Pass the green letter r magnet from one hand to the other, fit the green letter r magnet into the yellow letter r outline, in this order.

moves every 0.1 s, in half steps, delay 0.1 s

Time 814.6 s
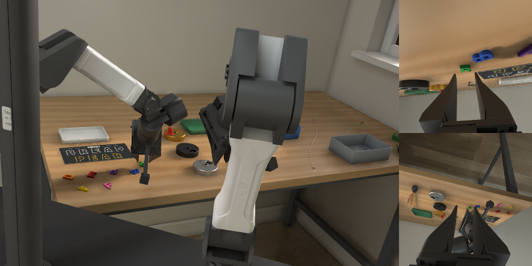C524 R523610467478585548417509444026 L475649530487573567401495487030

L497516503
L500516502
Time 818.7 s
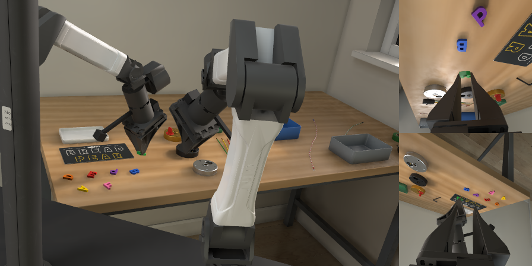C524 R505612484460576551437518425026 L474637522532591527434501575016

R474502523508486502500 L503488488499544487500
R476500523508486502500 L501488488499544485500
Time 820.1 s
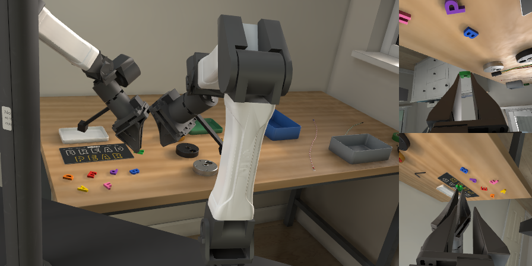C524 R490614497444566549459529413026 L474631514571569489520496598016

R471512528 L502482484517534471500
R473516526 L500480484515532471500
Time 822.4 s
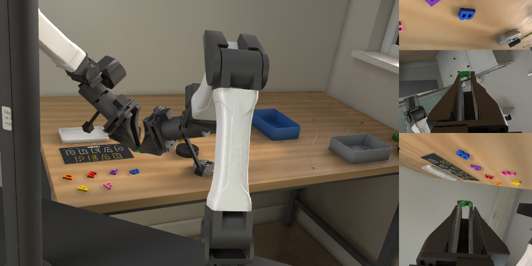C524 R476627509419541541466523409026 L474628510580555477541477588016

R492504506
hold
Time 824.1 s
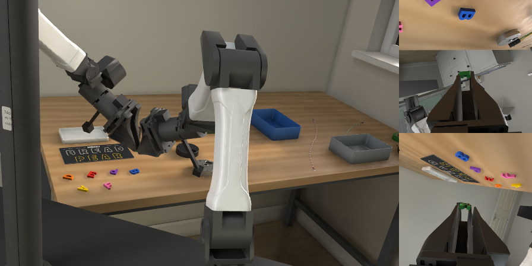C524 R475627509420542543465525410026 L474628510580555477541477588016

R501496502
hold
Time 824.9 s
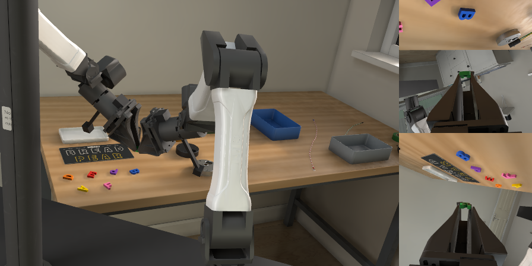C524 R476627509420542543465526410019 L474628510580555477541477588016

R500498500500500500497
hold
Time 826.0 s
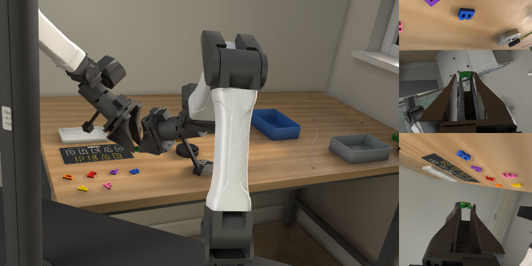C524 R475627509420542543465526410017 L473628510581555477541476588029

R495488521481522495500 L419492522499500506500
R484498533477528494500 L407484521
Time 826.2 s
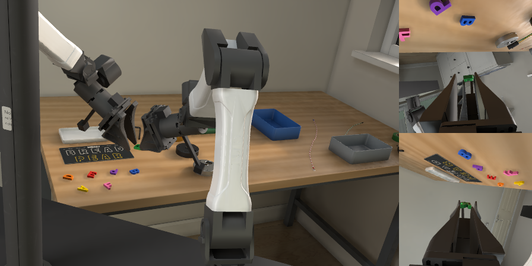C524 R476625510423545546460522411017 L467628512579556477541477588029

R474504541475532494500 L402480515500500502500
R469512544475534494500 L401476511498500500500
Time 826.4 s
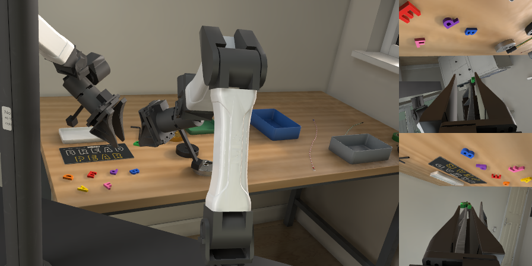C524 R474624514429550549452516414017 L458626514578558477542478588029

R468516548477536494500 L401474509496500499500
R466520549479536493500 L403474510495498497500
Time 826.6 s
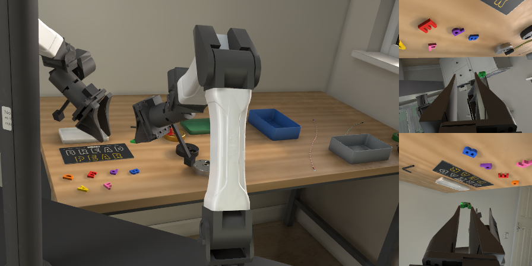C524 R471625518435555553443511418017 L448625515578558477541479589029

R463522551481536493500 L402476514495498495500
R464526549483538494500 L415480512495498495500
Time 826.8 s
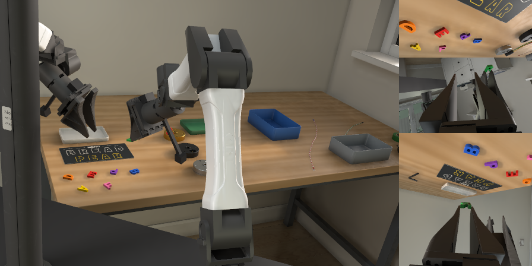C524 R468626521441559555436508423017 L441623516578558477541480589029

R464530549484538496500 L436484509497498495500
R464538547484538496500 L462490505497500495500
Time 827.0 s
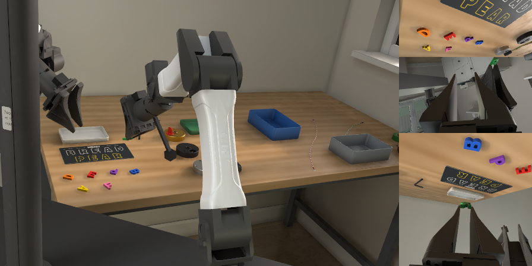C524 R464629527451563559426505433017 L431621518579556477540481590029

R462546546487540495500 L483494502
R468550538491534496500
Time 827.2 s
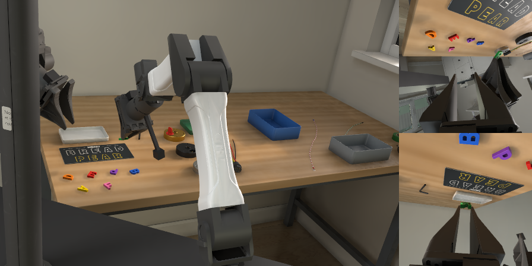C524 R460632532458567562418503442017 L428620518580555476540481590029

R480544524495524497500 L500498500
R489532512498514500500
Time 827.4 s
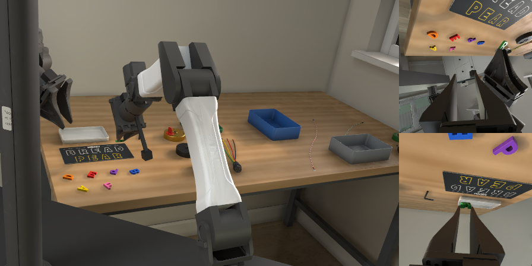C524 R458636536466568565413503451017 L427620518580555476540481590029

R497518505
hold
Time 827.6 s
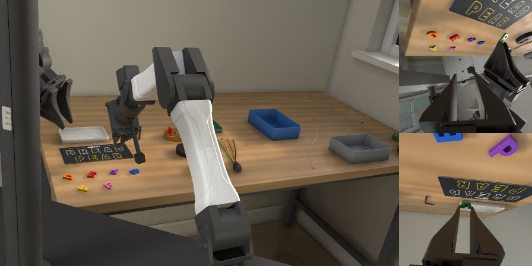C524 R457639536469569565411503454017 L427620518580555476540481590029

hold
hold
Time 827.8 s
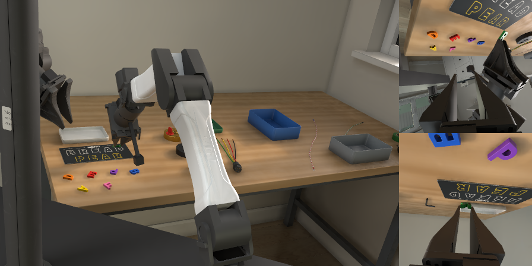C524 R457639536469569565411503455017 L427620518580555476540481590029

R505518512498500500500
R512532519
R510532519496500499500
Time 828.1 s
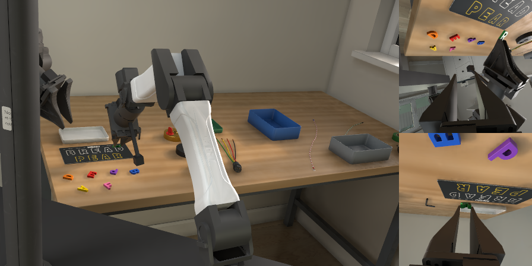C524 R457641537469569565411502455017 L427620518580555476540481590029

R507522514
R502512509
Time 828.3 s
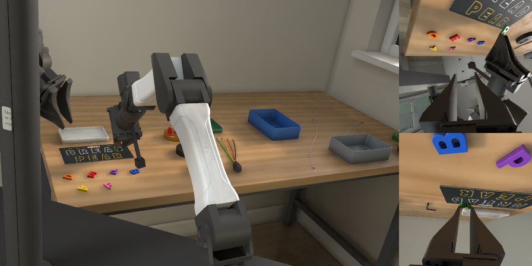C524 R458643539469570564411502455017 L427620518580555476540481590029

hold
hold
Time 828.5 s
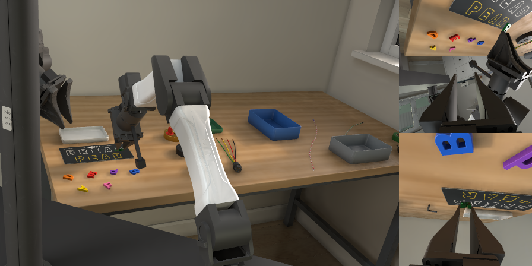C524 R458644540469570565411502455017 L427620518580555476540481590029

R500504498
R499504498
R493502494500496500500
R489500493
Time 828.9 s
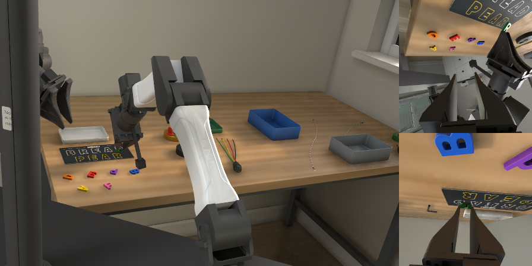C524 R458644540469570564411502455017 L427620518580555476540481590029

R489500495
hold
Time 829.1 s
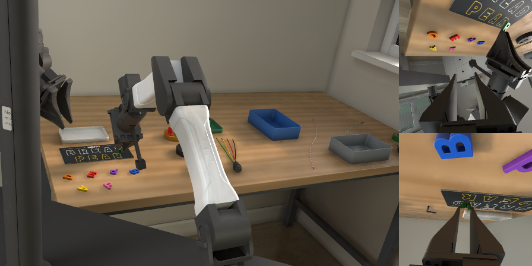C524 R457645539469570564411502454017 L427620518580555476540481590029

R494500499502498500500
hold
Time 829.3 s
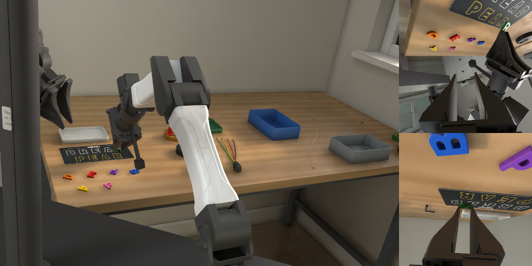C524 R456644539468570564411502454017 L427620518580555476540481590029

hold
hold
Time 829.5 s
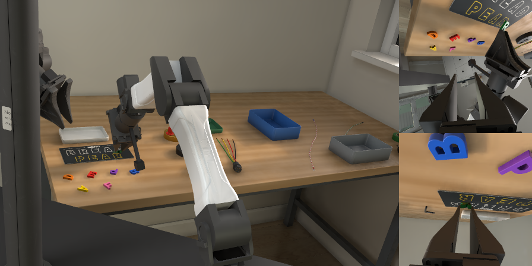C524 R457645539468570564411502454017 L427620518580555476540481590029

R501502502500500502500
R505506503500502502500
R502514500
R502520499500500502500
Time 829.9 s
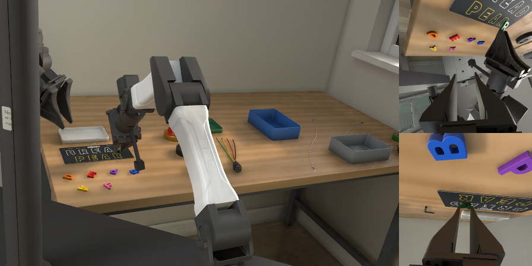C524 R457645539468570564411502454017 L427620518580555476540481590029

R502520499
R502516499
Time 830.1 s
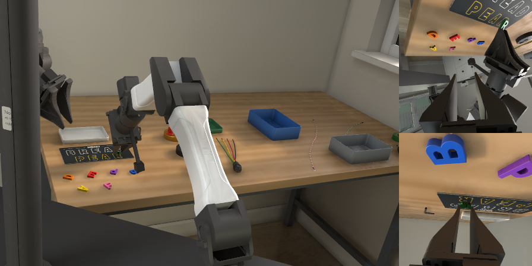C524 R457647539468570564411501454017 L427620518580555476540481590029

R502514499
R503516497
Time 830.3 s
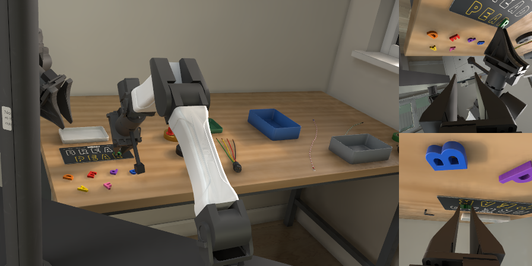C524 R457648539468570564411501454017 L427620518580555476540481590029

hold
hold
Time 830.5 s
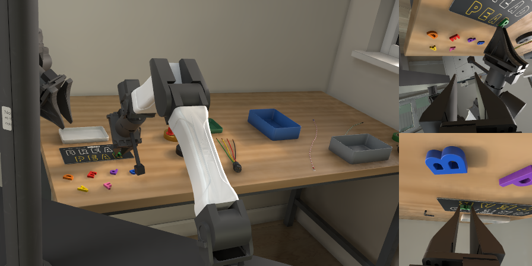C524 R458649539468570564411501454017 L427620518580555476540481590029

hold
R500506498498500500506
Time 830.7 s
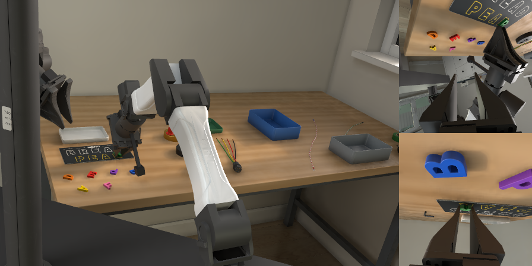C524 R458649539468569564411501454017 L427620518580555476540481590029

hold
hold
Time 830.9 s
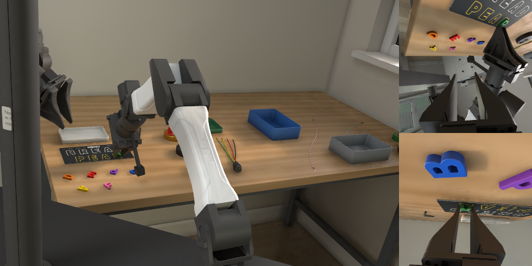C524 R458649539468570564411501454023 L427620518580555476540481590029

hold
R502500500500500500505
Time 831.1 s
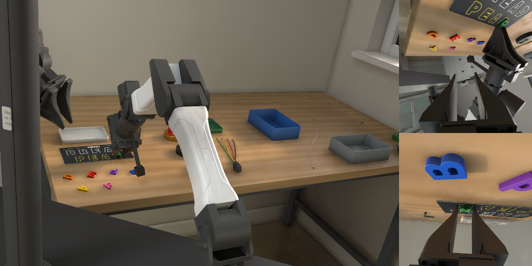C524 R458649539468570564411501454023 L427620518580555476540481590029

R501492502
R502474499
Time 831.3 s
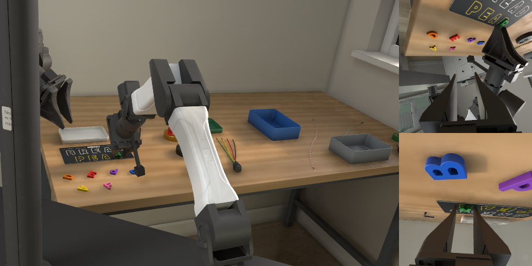C524 R458649539468570564411501454028 L427620518580555476540481590029

R504448491
R507428481
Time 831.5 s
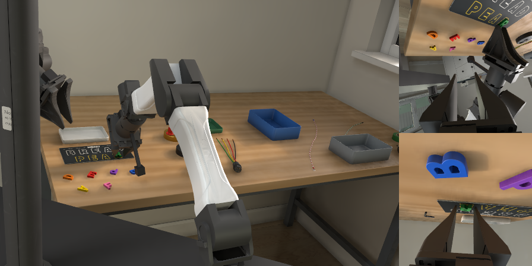C524 R458647539468570564411501454028 L427620518580555476540481590029

R507420469
R509428463
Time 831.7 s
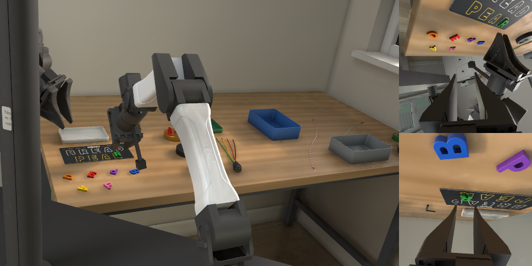C524 R458641538468570564411501454028 L427620518580555476540481590029

R509446469
R507470479
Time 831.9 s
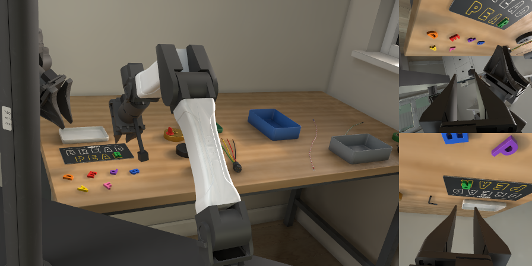C524 R459633534468569564411501454028 L427620518580555476540481590029

R503486488498500500500
R501494494
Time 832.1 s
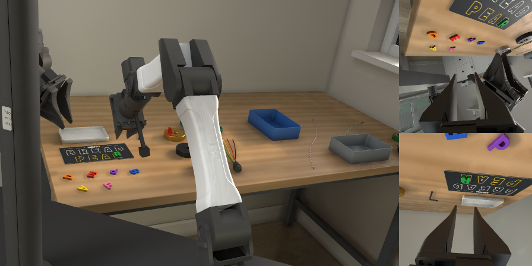C524 R460631532468569564411501454028 L427620518580555476540481590029

hold
hold
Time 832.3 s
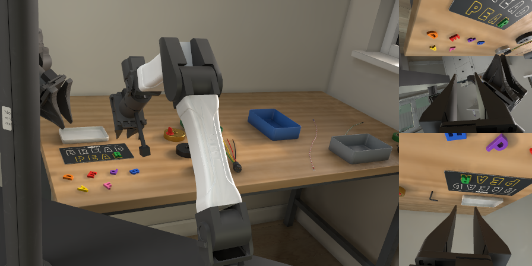C524 R460631532468570564411501454028 L427620518580555476540481590029

hold
hold
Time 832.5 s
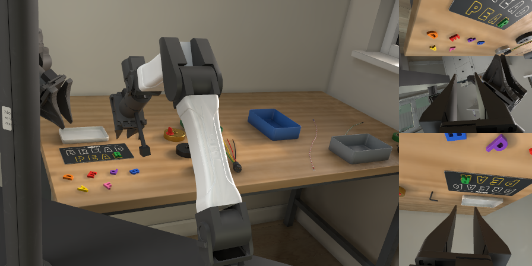C524 R460631532468570564411501454028 L427620518580555476540481590029

hold
hold
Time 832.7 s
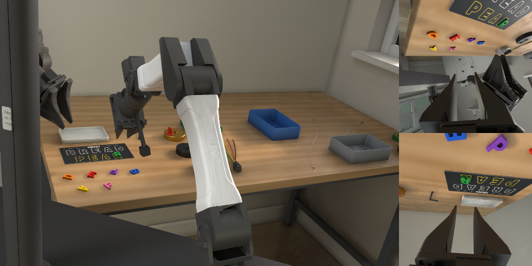C524 R460631532468570564411501454028 L427620518580555476540481590029

hold
hold
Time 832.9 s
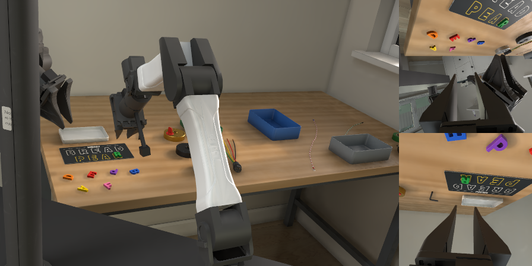C524 R460631532468570564411501454028 L427620518580555476540481590029

hold
hold
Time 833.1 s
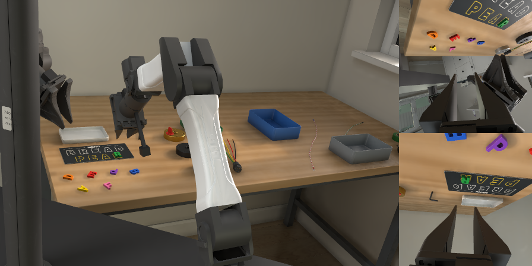C524 R460631532468570564411501454028 L427620518580555476540481590029

done
